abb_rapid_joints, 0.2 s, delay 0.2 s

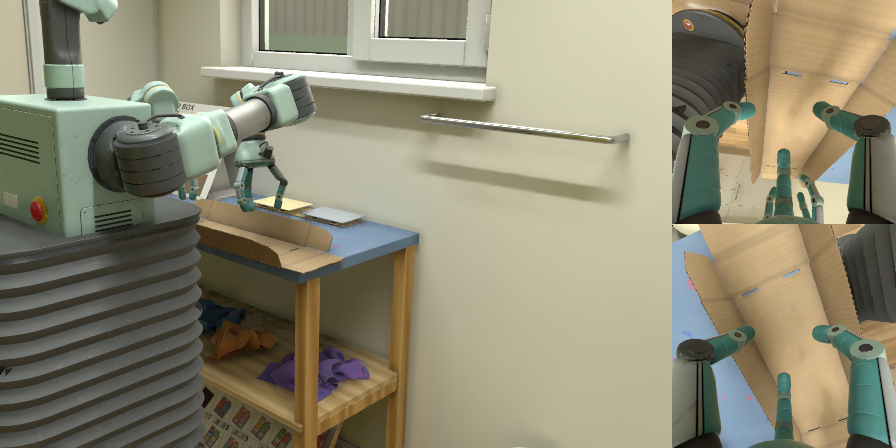R joints 103 -3 -104 69 -111 118 81, 497 30 97, -11 -23 -97, -63 77 -11, 74, tips 0 -45 146, 39 22 147, -39 23 146. L joints 75 57 -62 118 -124 117 62, 431 247 92, 2 -23 -97, 75 64 -14, 74, tips 0 45 147, 38 -23 147, -39 -23 147. Torso joints 261. Base. Camera -593 -1152 483, 73 63 -26, 66 -75 2
T_ROB_R: MoveAbsJ [102.9,-3.2,-103.7,69.2,-111.1,118.0,81.1], vmax, fine, tool0;
T_ROB_R: g_MoveTo 74.0;
T_ROB_R: Set_thumb [0.0,-45.2,146.5];
T_ROB_R: Set_index [39.0,22.1,146.9];
T_ROB_R: Set_middle [-38.8,22.6,146.2];
T_ROB_L: MoveAbsJ [74.8,57.4,-62.0,117.7,-123.6,116.6,61.6], vmax, fine, tool0;
T_ROB_L: g_MoveTo 74.0;
T_ROB_L: Set_thumb [0.0,45.2,146.7];
T_ROB_L: Set_index [38.1,-22.7,147.0];
T_ROB_L: Set_middle [-39.3,-22.9,146.7];
Set_torso [261.5];
Set_base [0.0,0.0,0.0];

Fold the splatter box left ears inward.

T_ROB_R: MoveAbsJ [104.0,-15.2,-111.2,59.8,-113.3,126.2,88.0], vmax, fine, tool0;
T_ROB_R: g_MoveTo 74.1;
T_ROB_R: Set_thumb [0.0,-44.9,147.2];
T_ROB_R: Set_index [39.3,22.2,146.9];
T_ROB_R: Set_middle [-39.1,22.8,145.9];
T_ROB_L: MoveAbsJ [70.0,69.5,-58.5,113.8,-112.4,109.7,39.9], vmax, fine, tool0;
T_ROB_L: g_MoveTo 73.9;
T_ROB_L: Set_thumb [0.0,45.3,146.6];
T_ROB_L: Set_index [38.2,-23.2,146.5];
T_ROB_L: Set_middle [-39.4,-22.4,147.2];
